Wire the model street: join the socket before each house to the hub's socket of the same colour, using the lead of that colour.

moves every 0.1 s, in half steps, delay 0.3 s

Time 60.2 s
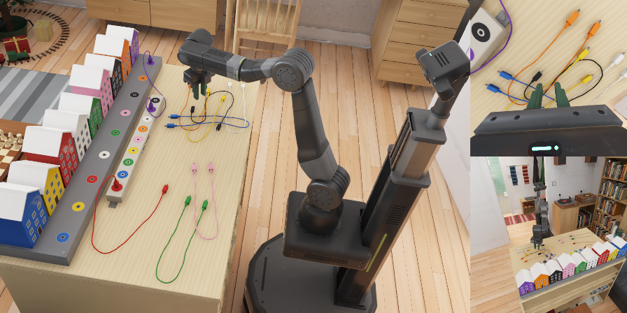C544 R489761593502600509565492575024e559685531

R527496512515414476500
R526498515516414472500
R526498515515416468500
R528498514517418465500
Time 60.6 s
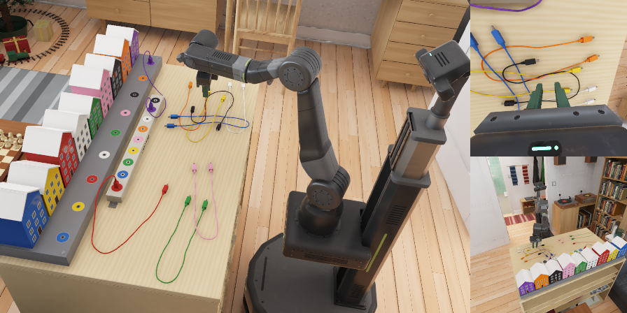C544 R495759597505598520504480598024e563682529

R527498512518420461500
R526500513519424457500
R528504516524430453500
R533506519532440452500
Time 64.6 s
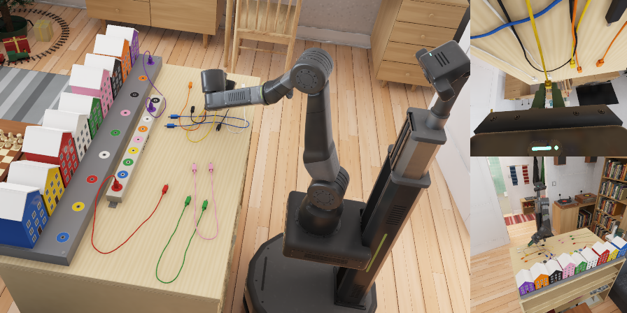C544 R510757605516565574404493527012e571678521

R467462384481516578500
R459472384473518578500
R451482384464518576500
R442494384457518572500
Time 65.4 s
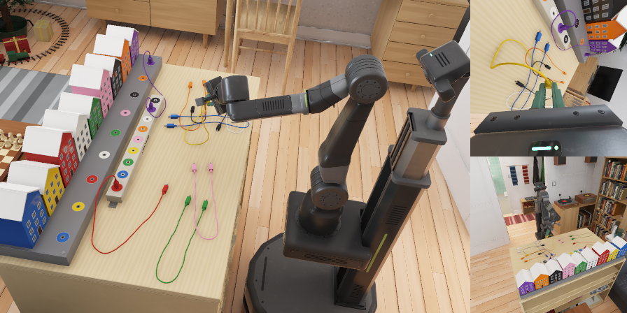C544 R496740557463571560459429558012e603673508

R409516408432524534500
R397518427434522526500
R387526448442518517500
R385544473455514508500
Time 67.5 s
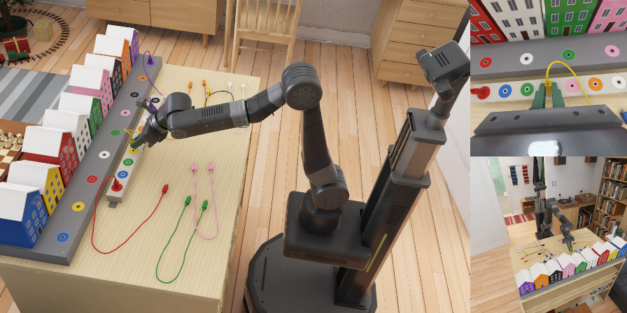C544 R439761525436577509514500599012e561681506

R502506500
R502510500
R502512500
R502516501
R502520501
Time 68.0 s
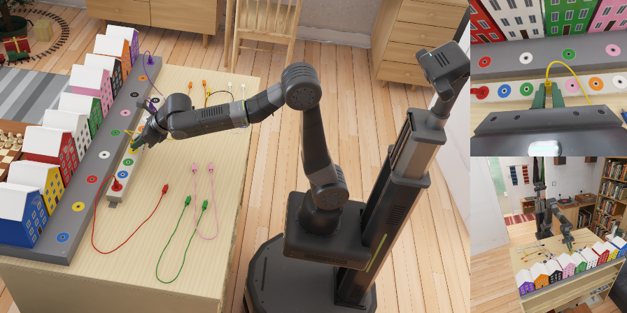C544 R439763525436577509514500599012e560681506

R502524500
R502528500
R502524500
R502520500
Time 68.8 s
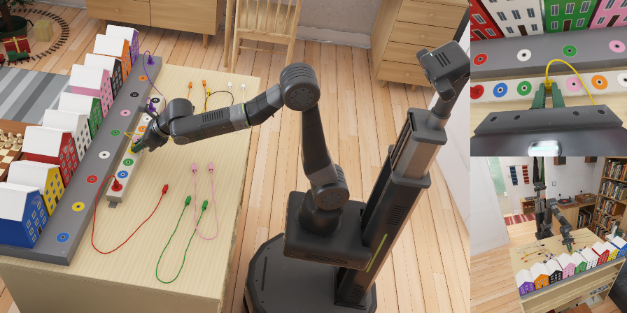C544 R439766525435575509514500599012e559682506

hold
R502494500500500502512
R502496500
hold
hold
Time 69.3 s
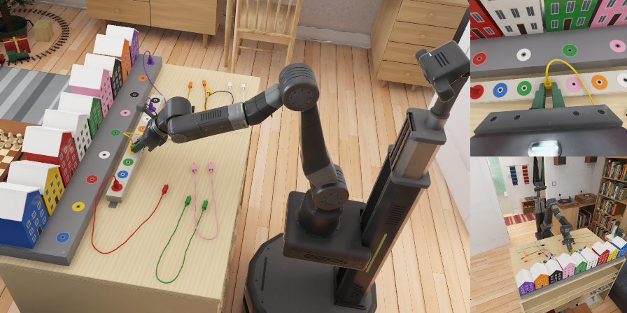C544 R439766525437577509514500599012e559682506

R506494501
R514486499
R529472491504498499500
R546458479514494499500
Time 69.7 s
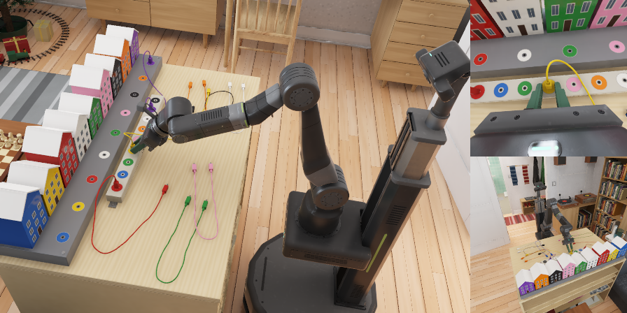C544 R439766524436576509514500599024e559682506

R554460467534488494500
R548474458556480487500
R535492455571474477500
R527498457575472468500
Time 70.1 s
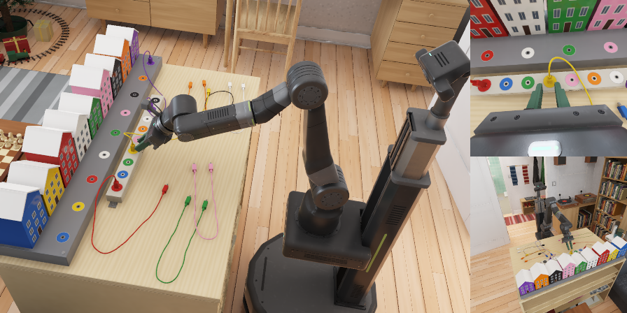C544 R445760522436576511512495599024e566679506

R523498460573474459500
R522500462567476452500
R522502462559476443500
R522502462553478436500
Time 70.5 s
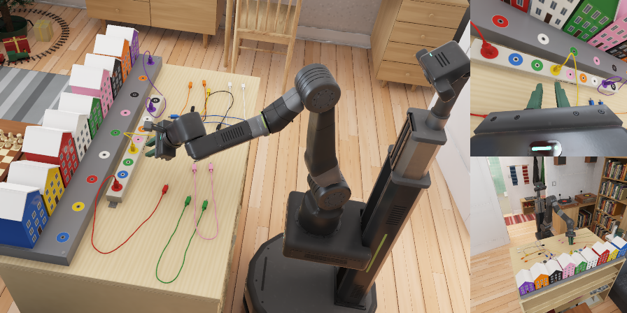C544 R453757513444574537491450586024e569678500

R522502460545478430500
R522502460538480423500
R520502462529482419500
R520504462518484418500
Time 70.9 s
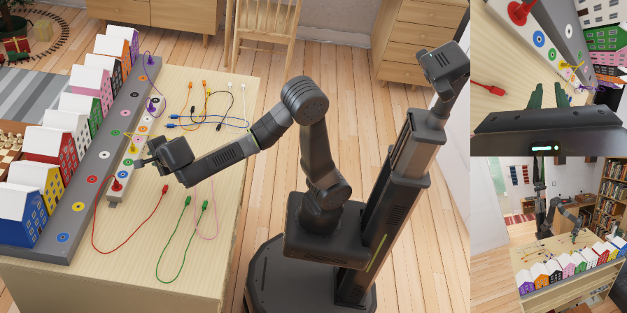C544 R457757505465570562452430553024e560683491

R525506457510484420500
R531512448503486423500
R530520454497490443500
R523528474498496472500
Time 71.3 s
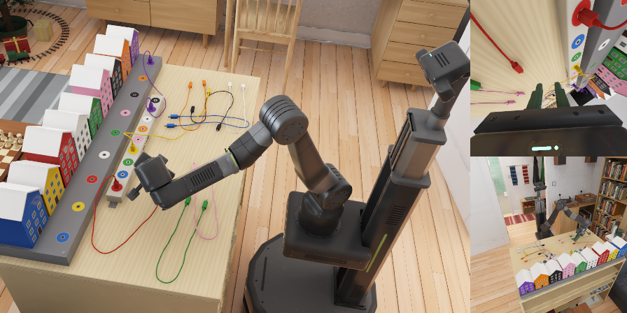C544 R461758496496567574413461530024e547692481

R517522492
R510514500
hold
R500500502
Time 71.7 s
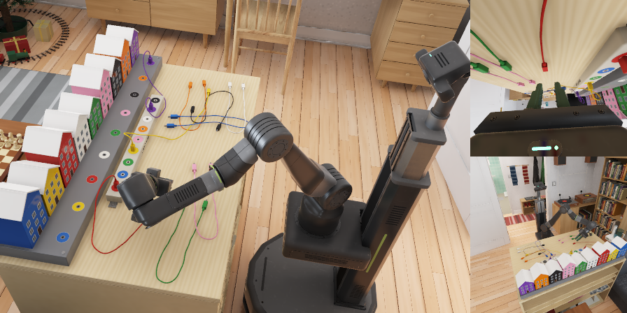C544 R466762487517564575403499523024e539700474

hold
hold
hold
hold
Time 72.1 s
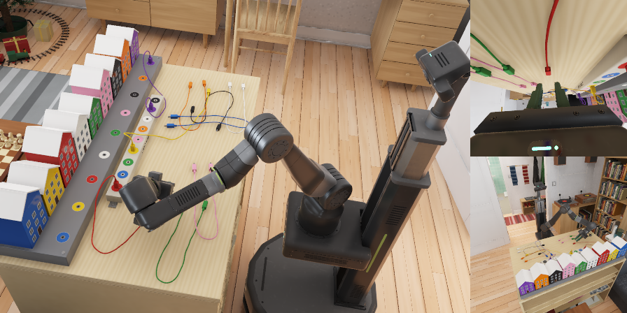C544 R467764487517564575403500523024e539700473

hold
hold
R503498503
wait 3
R501508506
R502516510
R506530515
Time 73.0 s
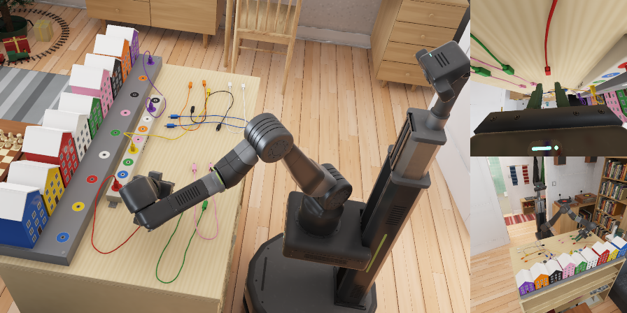C544 R467764487517564575403500523024e539700474

R506538519
R506534517
R505522511
R503510505
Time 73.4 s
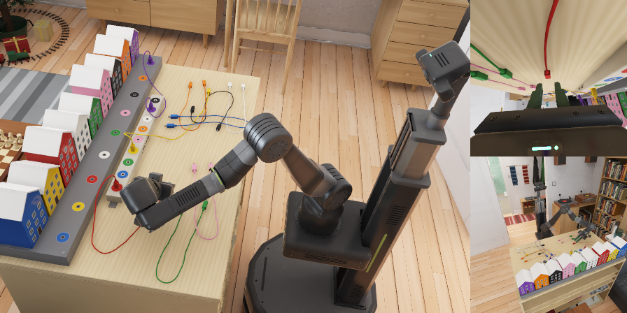C544 R468768488517564575403500523024e539700474

hold
hold
R502498501500500500476
hold
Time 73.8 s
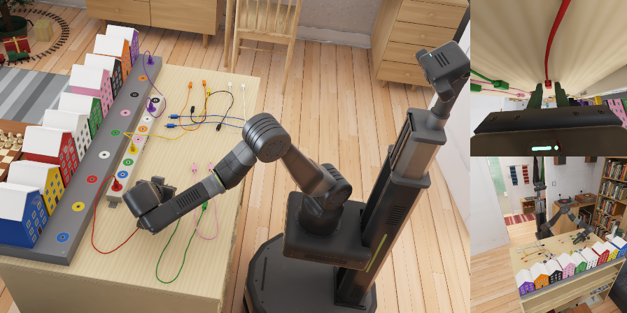C544 R468774491517564575403500523024e538700474

hold
hold
hold
hold
hold
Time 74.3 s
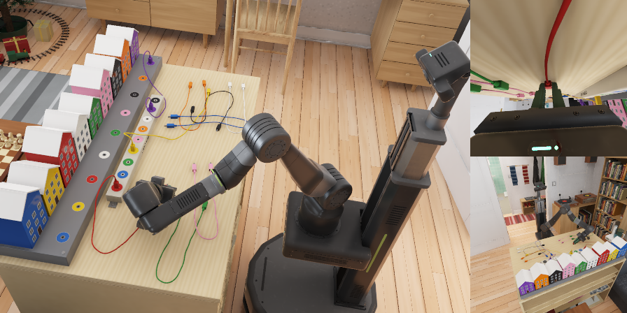C544 R468774491517564575403500523012e538700474

hold
R500484502
R500464502499500502500
R502434501502502516500
R500412502502506536500
R492408500500510562500
R478418501494516581500
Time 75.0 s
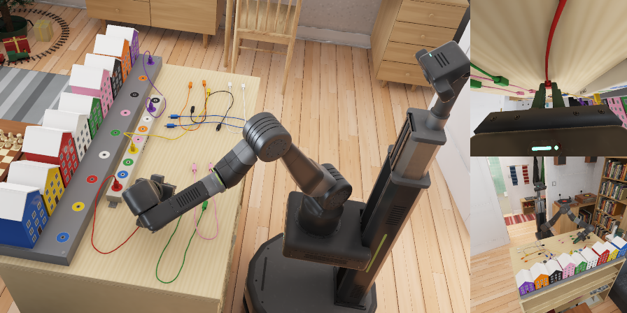C544 R468770491517565574403499523012e539699475

R463438498485518588500
R448454496475520586500
R436474496464522582500
R429486496455522578500
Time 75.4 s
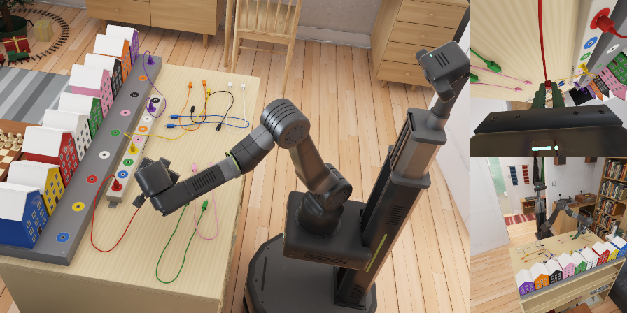C544 R466753491495567574413461530012e551690480

R427496494447524572500
R425500495439524563500
R422504493431526555500
R421506494423528547500
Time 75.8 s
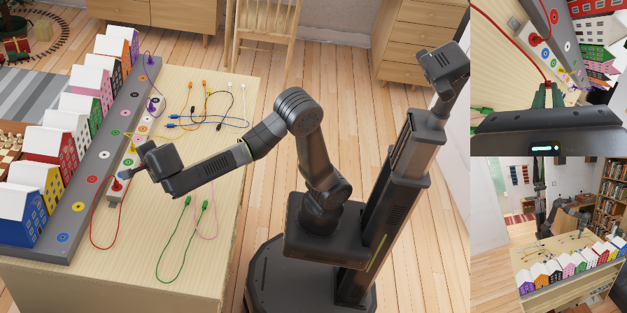C544 R452746490463571560455430556012e557685485

R412514494420528535500
R407524497421528524500
R414540500442520514500
R429548502466512506500
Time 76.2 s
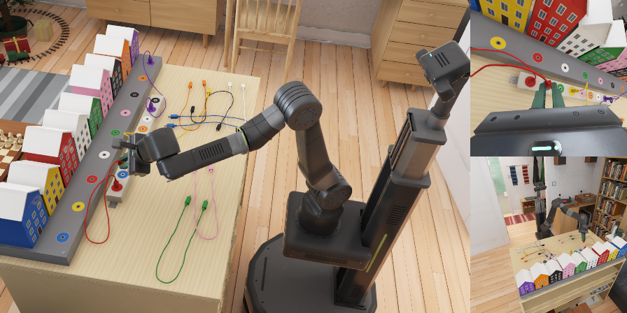C544 R436747488442575533496457590012e556685490

R453542503486504503500
R476526502
R495510503498500500500
R500502502
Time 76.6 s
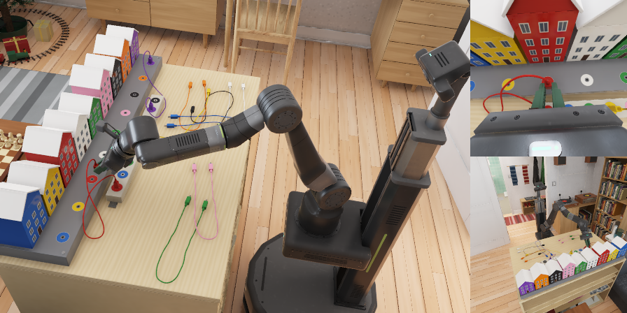C544 R418754487437577510514498599012e544691491

hold
hold
hold
R502502501
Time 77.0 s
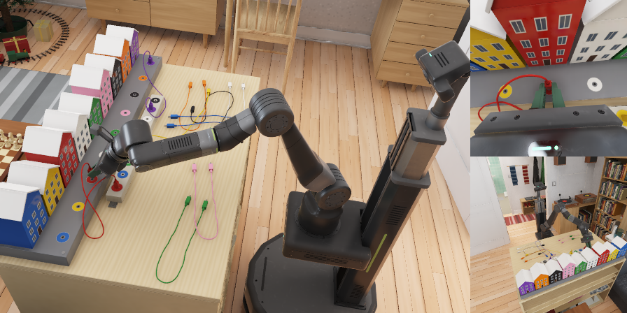C544 R414758488436577509514500599012e541693491

R500506502
R500510502
R502512501
R502516501
R502520501
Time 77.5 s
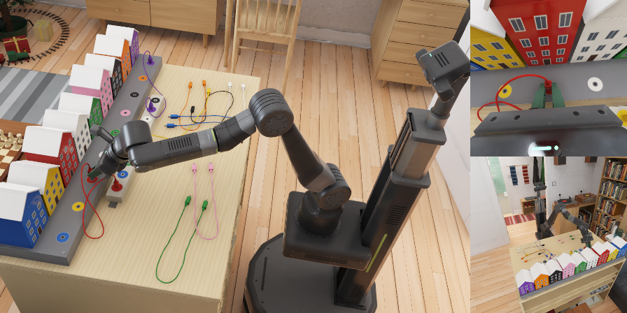C544 R414759488436577509514500599012e541693491

R502526501
R502532501
R502530501
R500522502
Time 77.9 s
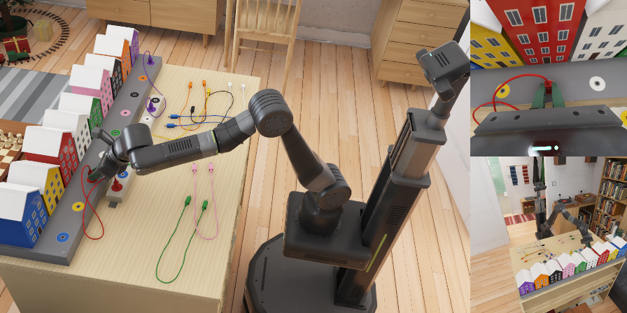C544 R414761487436576509514500599012e540694491

R502510501
R502498501
R502496501
hold
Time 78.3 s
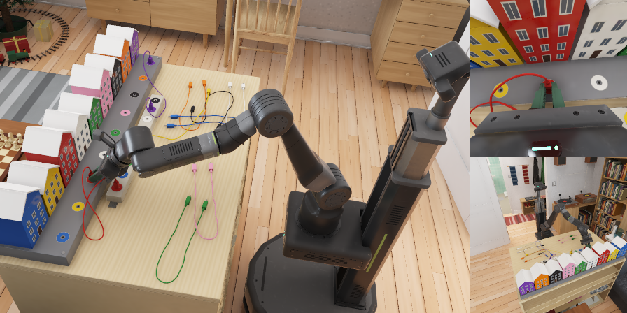C544 R414763487435575509514500599012e540694491

hold
hold
R502494501
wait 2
R502494501500500502512
hold
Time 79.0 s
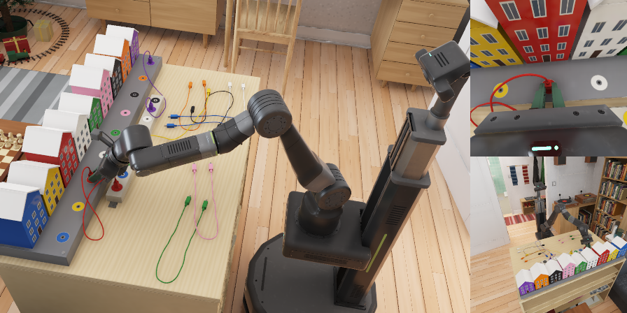C544 R414763487437577509514500599012e540694491

hold
R502494501500500500500
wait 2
R506496501
R514486499
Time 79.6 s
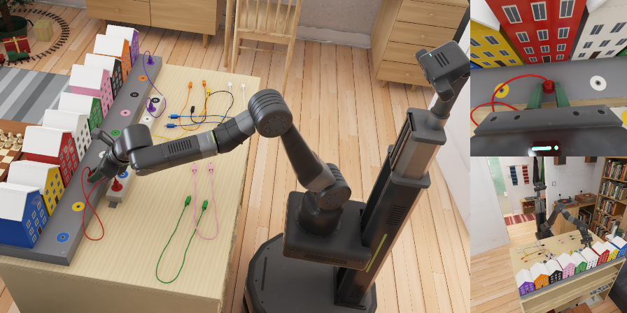C544 R414762488436577509514500599024e540694491

R531466499
R550446503
R565438522501500496500
R574444553501498487500
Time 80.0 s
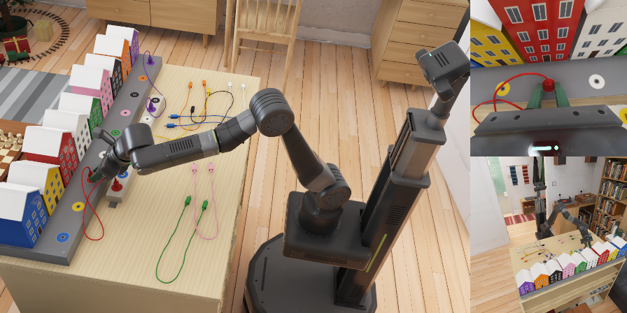C544 R416760487436577509514500599024e541693491

R572462582500496482500
R566480600500494475500
R558494610501492469500
R555498613501492467500
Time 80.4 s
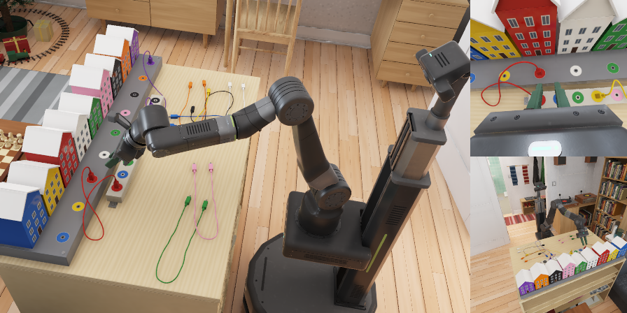C544 R430749495441580509513499599024e553685495

R555498613501492467500
R555498613499490467500
R555500613499490467500
R555500613499492467500
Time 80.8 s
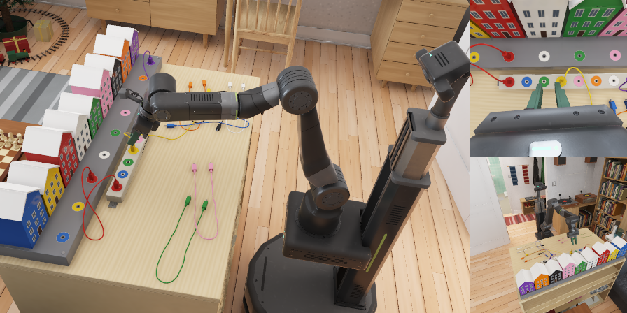C544 R442747517458591506507497600024e558683504

R555502613499492467500
R555504613499490467500
R551520605498492472500
R544548592499494480500
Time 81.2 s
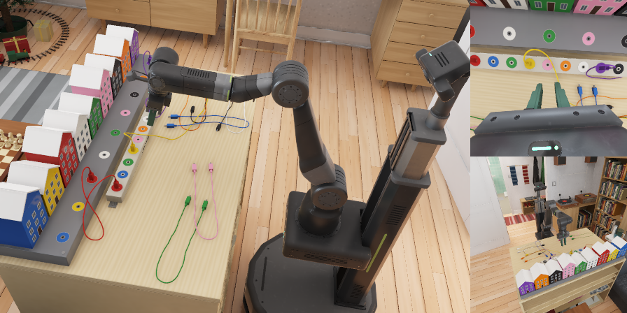C544 R453747541480598502499498600024e554684512

R534566568501496487500
R520570534501498494500
R507556513
R502534501
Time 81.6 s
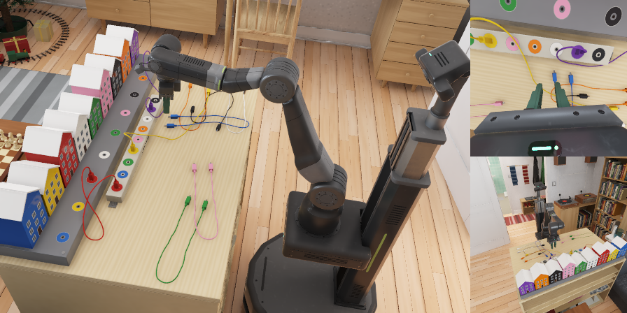C544 R463754562498600500493500600024e548688522

R502514500
hold
hold
hold
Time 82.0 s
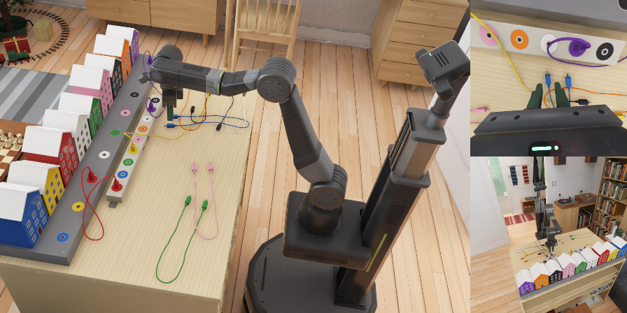C544 R465765565500600500492500600024e546690524

hold
hold
R499500496
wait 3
R502508500
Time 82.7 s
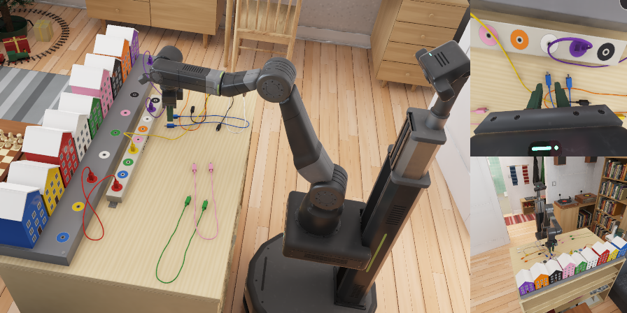C544 R464765565500600500492500600024e546690524

R501518498
R501534498
R501542498500498500500
R501536498
R501524498
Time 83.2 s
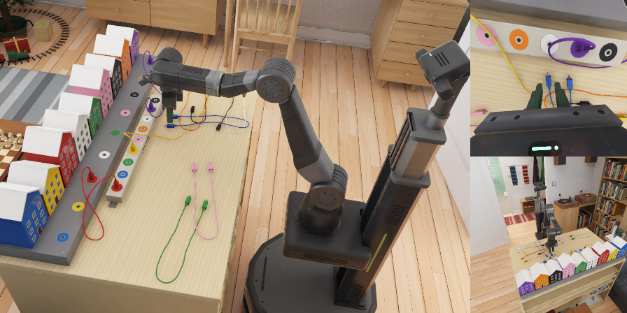C544 R464767565500600500492500600024e546690524

R502510500500500500500
hold
hold
R502498500500500500476
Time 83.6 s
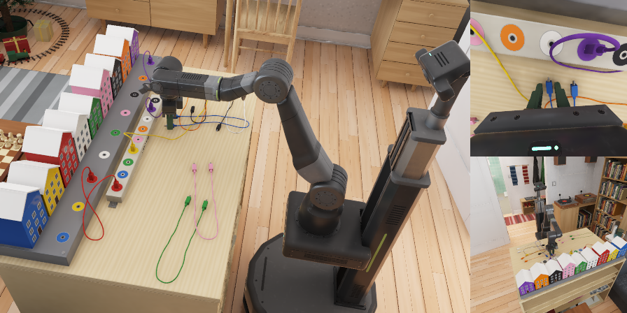C544 R464775564500600500492500600024e544691524

hold
hold
hold
hold
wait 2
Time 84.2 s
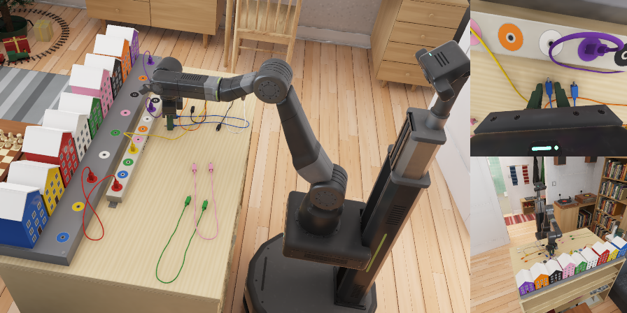C544 R464775565500600500492500600024e544691525

hold
R503488495
R506476490
R515462474500496500500
R525452455500492500500
R535448437500482500500
